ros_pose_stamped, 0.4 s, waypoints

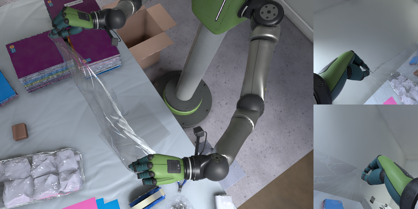R 745 -133 469, 85 -26 -46, 44 -12 89, 0, tips 15 40 125, 17 52 126, 7 45 63, -10 43 56, -22 42 51. L 772 391 472, 66 -42 -63, -51 36 -78, 0, tips 13 -40 125, 17 -51 126, 7 -45 63, -10 -43 56, -22 -42 51. Camera 832 473 1163, -30 -26 -92, -80 59 9
right_pose: {position: {x: 0.7454, y: -0.1325, z: 0.4686}, orientation: {x: 0.683, y: 0.512, z: 0.308, w: 0.420}}
right_gripper: {position: 0.0000}
right_thumb: {thumb_x: 0.0153, thumb_y: 0.0402, thumb_z: 0.1247}
right_index: {index_x: 0.0173, index_y: 0.0520, index_z: 0.1256}
right_middle: {middle_x: 0.0067, middle_y: 0.0447, middle_z: 0.0629}
right_ring: {ring_x: -0.0099, ring_y: 0.0428, ring_z: 0.0559}
right_little: {little_x: -0.0217, little_y: 0.0417, little_z: 0.0507}
left_pose: {position: {x: 0.7715, y: 0.3912, z: 0.4723}, orientation: {x: -0.423, y: 0.796, z: -0.376, w: 0.212}}
left_gripper: {position: 0.0000}
left_thumb: {thumb_x: 0.0127, thumb_y: -0.0398, thumb_z: 0.1247}
left_index: {index_x: 0.0171, index_y: -0.0509, index_z: 0.1255}
left_middle: {middle_x: 0.0066, middle_y: -0.0450, middle_z: 0.0628}
left_ring: {ring_x: -0.0101, ring_y: -0.0433, ring_z: 0.0559}
left_little: {little_x: -0.0218, little_y: -0.0417, little_z: 0.0509}

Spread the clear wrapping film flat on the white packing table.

right_pose: {position: {x: 0.7961, y: -0.1411, z: 0.4509}, orientation: {x: 0.687, y: 0.509, z: 0.307, w: 0.417}}
right_thumb: {thumb_x: 0.0160, thumb_y: 0.0512, thumb_z: 0.1209}
right_index: {index_x: 0.0186, index_y: 0.0416, index_z: 0.1216}
right_middle: {middle_x: 0.0067, middle_y: 0.0440, middle_z: 0.0634}
right_ring: {ring_x: -0.0102, ring_y: 0.0424, ring_z: 0.0562}
right_little: {little_x: -0.0213, little_y: 0.0417, little_z: 0.0507}
left_pose: {position: {x: 0.8377, y: 0.3906, z: 0.4562}, orientation: {x: -0.444, y: 0.763, z: -0.398, w: 0.251}}
left_gripper: {position: 0.0003}
left_thumb: {thumb_x: 0.0157, thumb_y: -0.0513, thumb_z: 0.1210}
left_index: {index_x: 0.0184, index_y: -0.0413, index_z: 0.1225}
left_middle: {middle_x: 0.0067, middle_y: -0.0450, middle_z: 0.0627}
left_ring: {ring_x: -0.0102, ring_y: -0.0435, ring_z: 0.0557}
left_little: {little_x: -0.0214, little_y: -0.0417, little_z: 0.0509}
